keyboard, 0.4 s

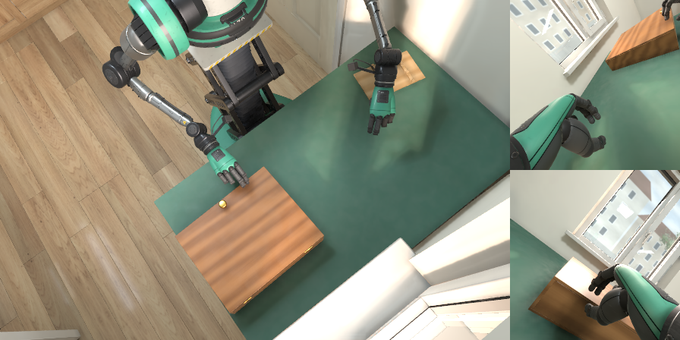R -202 1311 437, 40 76 -52, 47 -65 -59, 23, tips 15 27 125, 24 65 126, 6 65 126, -10 40 66, -21 39 59. L 233 1299 607, -3 97 -25, 14 26 96, 30, tips 15 -24 125, 24 -69 125, 6 -69 125, -10 -40 66, -21 -39 60. Base. Camera 2203, -11 93 34, 99 12 0

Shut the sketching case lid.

R> a6 r1 w7 x1 L> x1
